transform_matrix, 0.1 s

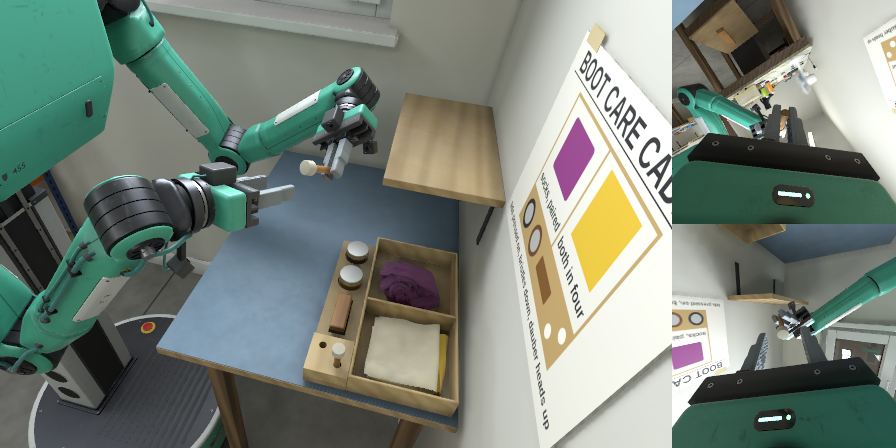R 492 1 376, 47 84 -29, -88 43 -19, 48. L 560 105 353, 1 -96 -28, 76 -17 62, 11. Base. Camera 667 -444 731, -12 74 -66, 97 23 7
right matrix: 0.041 -0.884 0.466 0.492 -0.344 0.425 0.837 0.001 -0.938 -0.195 -0.286 0.376; gripper: 0.048
left matrix: 0.647 0.762 0.009 0.560 0.217 -0.173 -0.961 0.105 -0.731 0.624 -0.277 0.353; gripper: 0.011
base: 0.000 0.000 0.000

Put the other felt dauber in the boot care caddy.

right matrix: 0.042 -0.884 0.466 0.491 -0.344 0.425 0.837 0.001 -0.938 -0.195 -0.286 0.376
left matrix: 0.580 0.814 -0.020 0.546 0.143 -0.127 -0.982 0.086 -0.802 0.567 -0.190 0.340; gripper: 0.000
